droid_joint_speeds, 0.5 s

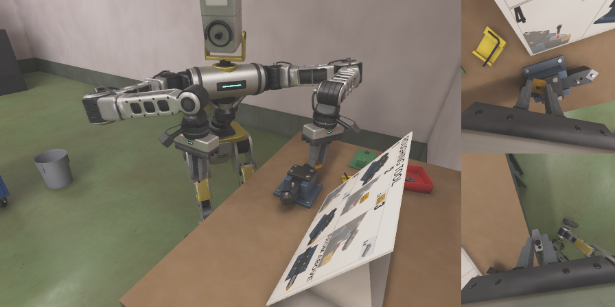R joints 93 50 -81 102 -85 100 -72, 442 -223 122, 0 0 -100, -82 -58 0, 17. L joints 104 30 -98 86 -78 90 -121, 491 130 117, -1 0 -100, 7 -100 0, 25. Torso joints 357. Base. Camera 1029 -356 524, -81 31 -49, 36 93 1

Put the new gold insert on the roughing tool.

[0.00, 0.00, 0.00, 0.00, 0.00, 0.00, 0.00, 1.00, -0.13, -0.83, 0.05, -0.92, -0.04, 0.03, -0.52, 1.00, 0.000, 0.000, 0.000, 0.000]
